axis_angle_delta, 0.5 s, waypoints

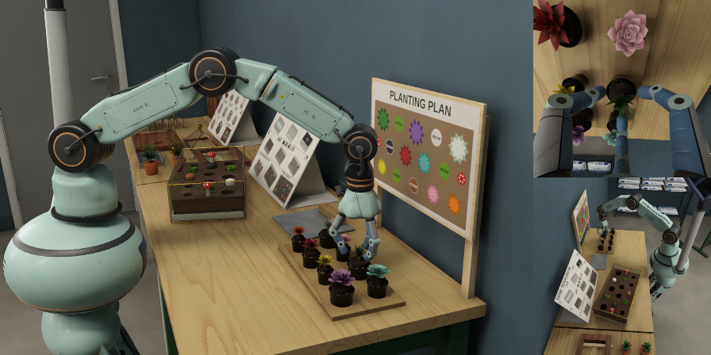R 569 -301 79, 1 0 -100, 91 -41 1, 52, tips 0 -34 146, 29 17 146, -29 17 146. Base. Camera 60 -1293 626, 27 91 -32, 95 -30 -4

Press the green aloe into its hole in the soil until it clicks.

position: -0.1 1.0 4.8; gripper: 3.7; thumb: 0.0 1.4 -0.4; index: -1.9 -1.0 -0.7; middle: 2.0 -1.1 -0.8
base: 0.0 0.0 0.0
